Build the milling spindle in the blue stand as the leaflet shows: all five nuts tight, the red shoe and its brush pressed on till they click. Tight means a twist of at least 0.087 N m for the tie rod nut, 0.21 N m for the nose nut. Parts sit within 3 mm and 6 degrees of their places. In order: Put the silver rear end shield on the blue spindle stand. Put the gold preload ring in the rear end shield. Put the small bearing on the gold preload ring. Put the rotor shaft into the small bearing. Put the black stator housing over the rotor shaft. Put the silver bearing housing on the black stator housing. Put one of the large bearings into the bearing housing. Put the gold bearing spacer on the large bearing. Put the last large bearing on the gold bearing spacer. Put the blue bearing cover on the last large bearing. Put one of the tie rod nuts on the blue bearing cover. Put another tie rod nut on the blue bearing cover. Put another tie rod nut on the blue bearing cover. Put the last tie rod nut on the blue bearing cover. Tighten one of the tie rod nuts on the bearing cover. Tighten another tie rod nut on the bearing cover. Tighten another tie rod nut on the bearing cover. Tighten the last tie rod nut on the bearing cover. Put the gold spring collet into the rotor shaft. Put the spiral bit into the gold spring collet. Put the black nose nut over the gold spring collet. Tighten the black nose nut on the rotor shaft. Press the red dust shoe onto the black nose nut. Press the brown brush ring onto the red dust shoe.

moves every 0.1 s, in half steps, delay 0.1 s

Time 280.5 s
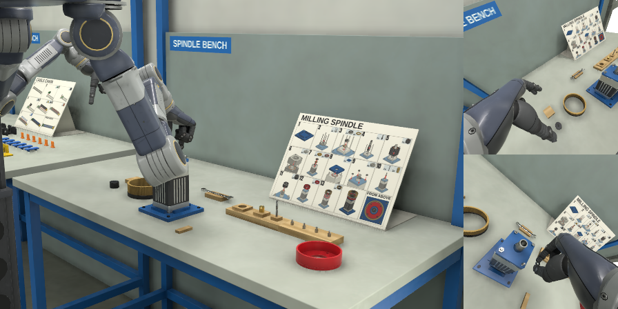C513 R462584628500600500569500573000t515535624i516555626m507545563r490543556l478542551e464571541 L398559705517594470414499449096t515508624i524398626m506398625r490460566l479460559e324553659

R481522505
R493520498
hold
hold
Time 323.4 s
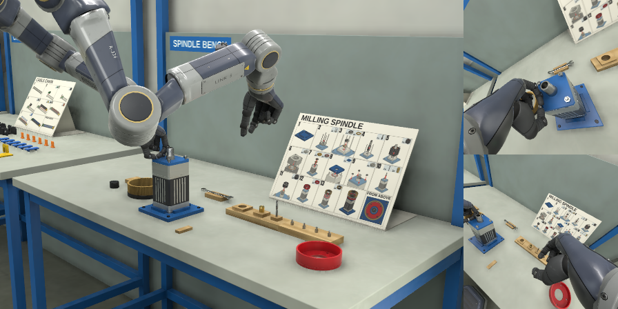C513 R512558570470594517549499587012t515528625i515566625m506544574r490540566l479539560e456540498 L446594641500600501439500421000t517464606i523446608m507456563r490458557l478459552e369516662

L496498501500552500500t500498499i499502499m500501500r500501500
L496498500497520499500t499501500i501499500l500501501
L496498500497500499500t499503500i502499499e501492504
L497496499500486500500t499504500i501498499
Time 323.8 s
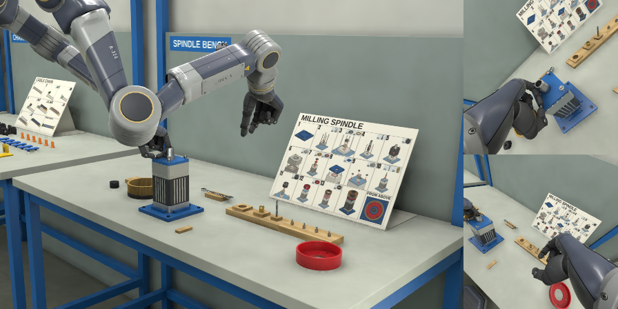C513 R512558570470594517549499587012t515528625i515566625m506544574r490540566l479539560e456540498 L446594641500600500422500438000t517465606i523443608m507457563r490459557l478459552e365511666

L497496499500464500500t500505500i501495499m500500502r500500501
L497498499499440498500t500502501i498494500m500500506r500501504l501501504
L499500498500418500500i497496501m500499507e546548453
L499500498500402500500i496499500m500500506r500501506l501500502
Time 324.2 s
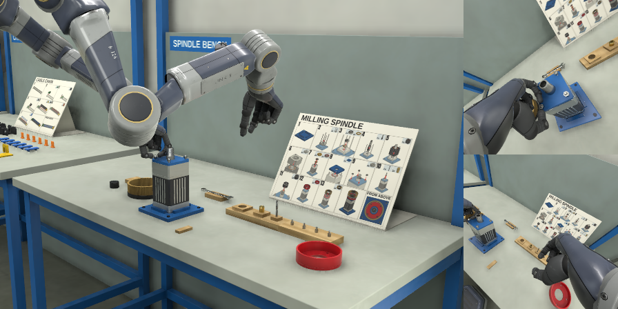C513 R512558571471594517549499587012t515528625i515566625m506544574r490540566l479539560e456540498 L446594640500600500446500416006t517468606i522438608m507457567r490460559l478460554e368516662

L497500497502394499500t501500500m499500505l500500502e567540434
L497500497501394502500t501495500i499505500m499500504r500500505l500501504
L499498498500396500500i499505500e567516434
L497500497500396500500i499505500
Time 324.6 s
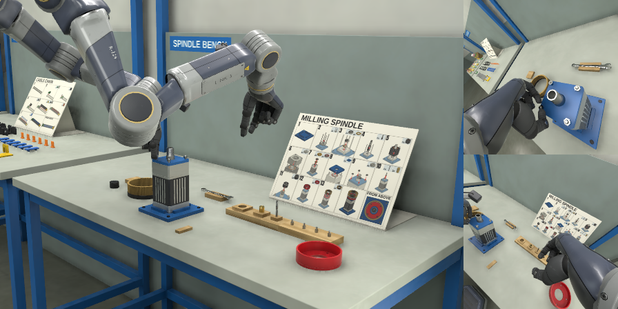C513 R512558570470594517549499587012t515528625i515566625m506544574r490540566l479539560e457540498 L446594640500600500530500405001t518465607i519441608m506457574r490460566l478461559e385526645

L497500499500396500500t500503500i500505500
L495500498500408500500i501505500e553490453
L495502498500444500500t500499498i500503498r500500499
L497502499500478500500t500497498i500503497m500500498r500499498l501499498
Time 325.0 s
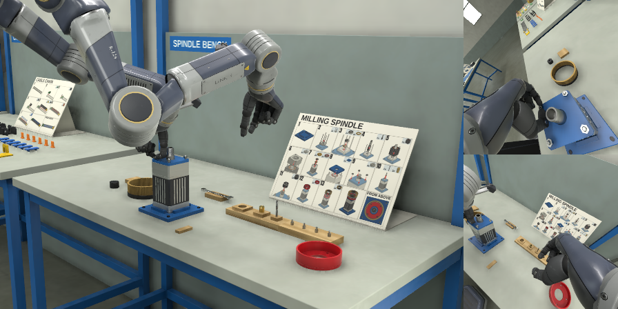C513 R512558570470594517549499587012t515528625i515566625m506544574r490540566l479539560e456540499 L446594640500600500580500440002t518467607i519444609m506457574r490460566l478461560e393525636

L499500498500500500500t501494498i501504497m500500497r500500497
L497498499500514500500i501505498r500500497l501500497
L497498499500536500500t500495498i501506497m500500497r500500497l500500497
L496500501500558500500i501507497m500500497r500500497
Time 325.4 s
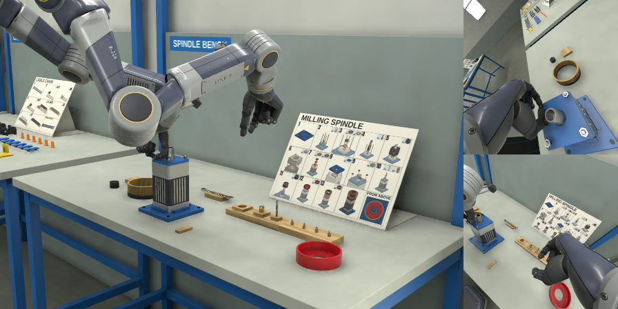C513 R512558570470594517549499587012t515528625i515566625m506544574r490540566l479539560e456540498 L446594640500600500575500433000t518464606i519444608m506457571r490460563l479461556e393525636

L497500503500582500500t500494497i501508496m500500497r500500497l500500498e459504543
L497500503500598500500t501493497m500500497r500500497l501499498
L496500501500604500500t501492496i502509495m500500497l501499498e441492560
L496500501500604500500t501491496i502510495m500500497r499499498l500499498
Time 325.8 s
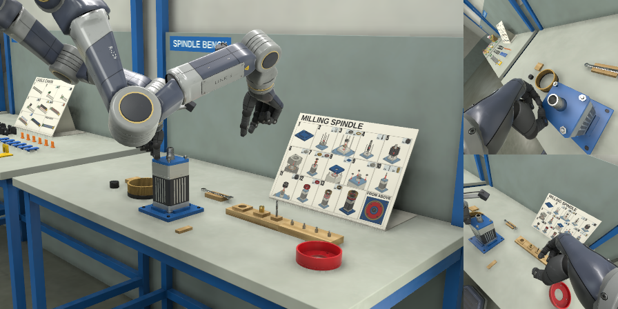C513 R512558570470594517549499587012t515528625i515566625m506544574r490540566l479539560e457540498 L446594640500600500525500403000t518465606i519444608m506457567r491460560l479460554e385526644

L498500501500604500500i502510494m500499498e437470564
L498500501500604500500t501490495i502511494m500499498l500499499e437456566
L498500501500604500500t501489494r500499499l500499499e440446563
L496500501500592500500t500493497i501508496
